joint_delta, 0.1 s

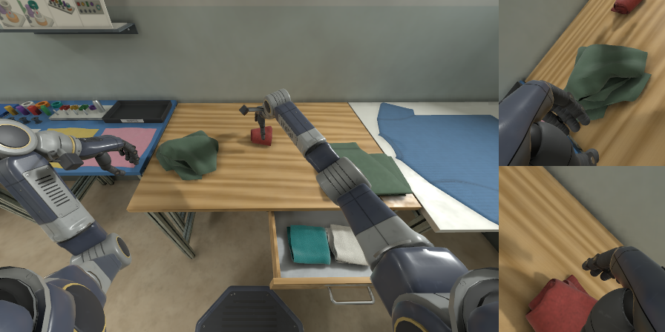R joints -1 72 -44 35 30 -56 17, 757 -46 194, 11 2 -99, 98 18 11, 96, tips 15 -12 123, 21 105 124, 4 106 125, -13 107 122, -28 104 102. L joints 44 45 -5 102 47 -115 -33, 460 366 274, 8 -4 -100, -90 42 -9, 30, tips 14 -25 124, 21 -69 125, 4 -69 125, -13 -70 122, -28 -72 109. Torso joints 478. Base. Head 0 49. Camera 112 1 676, 66 0 -75, 0 -100 0

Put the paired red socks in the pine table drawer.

R486497504458502524491500t500500500i500500500m500500500r500500500l500501500 L500500500500500500500501t500500500m500500500l500500500 B500500500 E500500
